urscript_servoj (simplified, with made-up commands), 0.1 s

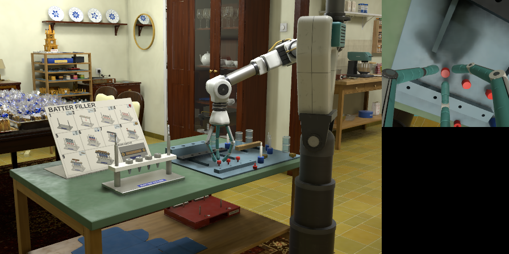R joints 77 63 -103 103 -102 68 -17, 436 -287 42, 0 0 -100, -49 -87 0, 27, tips 0 -20 200, 17 10 200, -18 10 200. Torso joints 460. Base. Camera -200 1322 507, 42 -89 -19, -90 -43 0
servoj([1.3523, 1.0924, -1.8004, 1.7910, -1.7839, 1.1834, -0.2996])
rq_move(215)
set_thumb([0.000, -0.020, 0.200])
set_index([0.017, 0.010, 0.200])
set_middle([-0.018, 0.010, 0.200])
set_torso([0.460])
set_base([0.000, 0.000, 0.0000])

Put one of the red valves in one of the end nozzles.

servoj([1.3320, 1.0857, -1.8048, 1.7756, -1.7955, 1.1614, -0.3026])
rq_move(214)
set_thumb([0.000, -0.020, 0.199])
set_index([0.018, 0.010, 0.200])
set_base([0.000, 0.000, 0.0002])
